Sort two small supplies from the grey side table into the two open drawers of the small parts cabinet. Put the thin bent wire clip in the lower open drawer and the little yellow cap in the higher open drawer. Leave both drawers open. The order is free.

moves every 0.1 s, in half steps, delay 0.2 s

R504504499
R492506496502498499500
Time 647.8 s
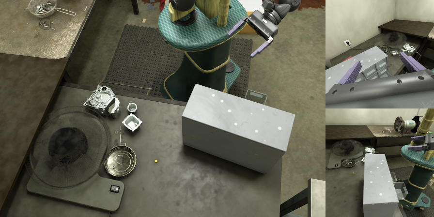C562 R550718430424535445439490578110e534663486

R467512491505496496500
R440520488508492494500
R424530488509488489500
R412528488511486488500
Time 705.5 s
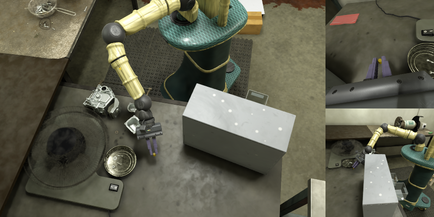C562 R463812359516564425402500479012e428735462

R505468546504502502500
R505454569506504500500
R506444581506504500500
R505440587506504500500
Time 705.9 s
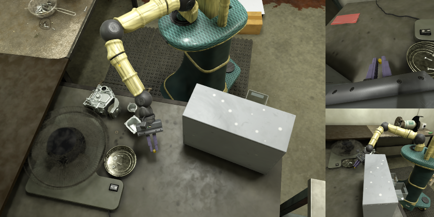C562 R464809364515565426402500480012e426731465

R507440589506506500500e480412588
R509440589507506502500e488406591
R512438589508508501500e502398590
R521440590510510499500e517394585
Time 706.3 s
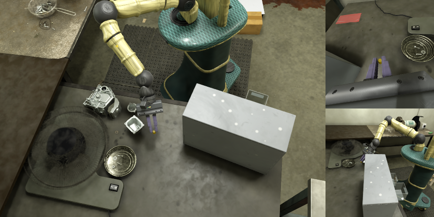C562 R464796382512568427401500484012e421717478

R529444588511512501500e530390579
R539446587514514501500e545386572
R548452582514514498500e561386561
R600438594514512498500e586388524
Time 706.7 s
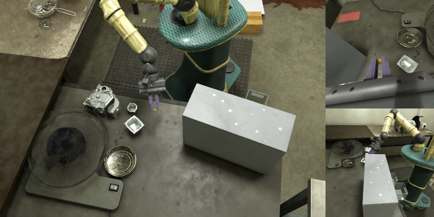C562 R464782402505572431400500493012e423699493

R651432598514510501500
R643460565520512499500
R601472561520520499500
R556482547520530496500
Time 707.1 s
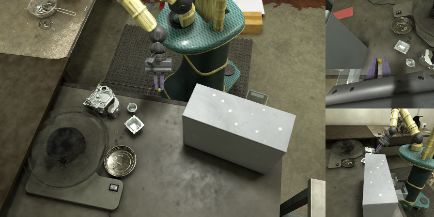C562 R479770419499579439400501504012e438676499

R529492522520532496500
R549490521517530496500
R586482527510524499500
R593494492506514500500
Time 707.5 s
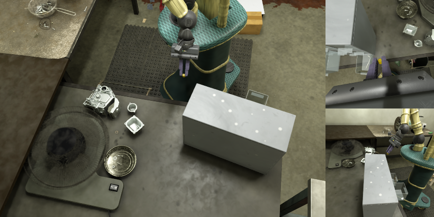C562 R499764431492587452402501519012e464661497

R582508467506508500500e524504467
R583506475502506499500e518510459
R585506473e527506464
R583510465e533506467
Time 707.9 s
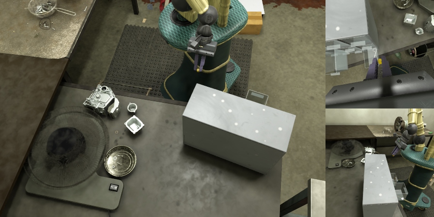C562 R514761434486589457405500531012e478659490

R590512464499502498500e537512461
R599514466497502500500e545518457
R606520468
R609524471500500500500
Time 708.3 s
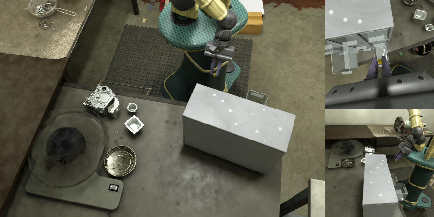C562 R533762428485589458406500533012e487664474

R608526477
R610528481
R606530484502500499500
R599530487
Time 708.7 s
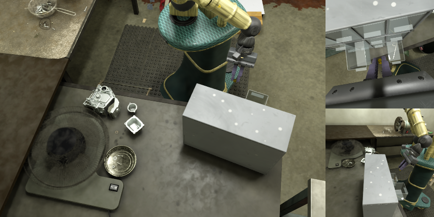C562 R552766423484589458406499534012e502674458

R576524491e535518489
R552518493500498497500e517506499
R529510497e499490508
hold
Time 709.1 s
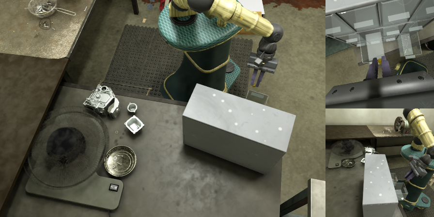C562 R575772420484590459406499534012e518685450

R506502498500500500500
R503502497
hold
hold
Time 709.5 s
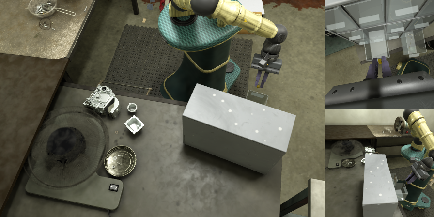C562 R578773420485590459406500534012e520686449

R502502499
hold
hold
hold
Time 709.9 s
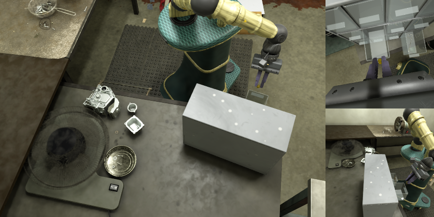C562 R578773420485590459406500534012e520686449

hold
hold
hold
hold
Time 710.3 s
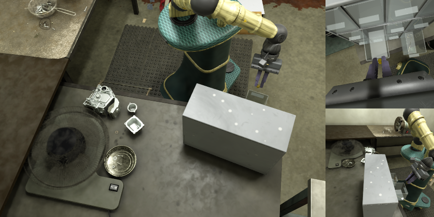C562 R578773420485590459406500534012e520686449

R506502500
R505502506
R503500500500500500500
R507510486501504502500
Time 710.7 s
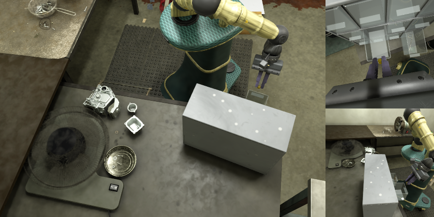C562 R579773420485590459406500533012e520686450

R484514456503510500500
R478520440503512497500
R497548447503508497500
R495572460502506499500
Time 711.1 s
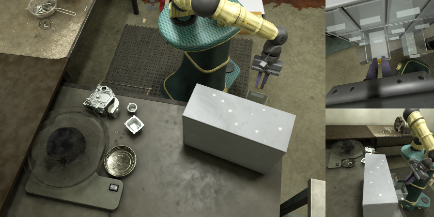C562 R577774416484590460406499535012e519687448

R497586471502502499500e494542471
R514606480503496500514e505546472
R520582493500496500500
R514550498
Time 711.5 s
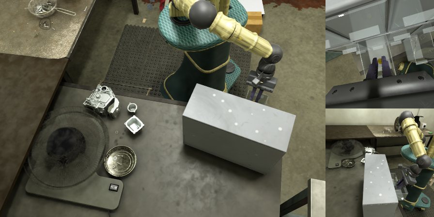C562 R573784407483591463409500542012e519697441

R500516494
R496484495
R505440503
R509412514498500501500
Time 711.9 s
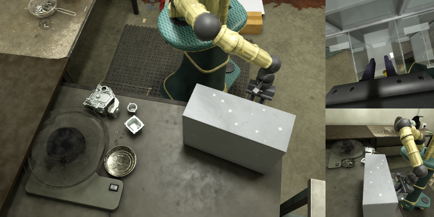C562 R575799405484591463408500539026e522705438

R516408534496498501500e479416549
R524420553493496504517e490422553
R529442559485492507500
R528460555478490508532
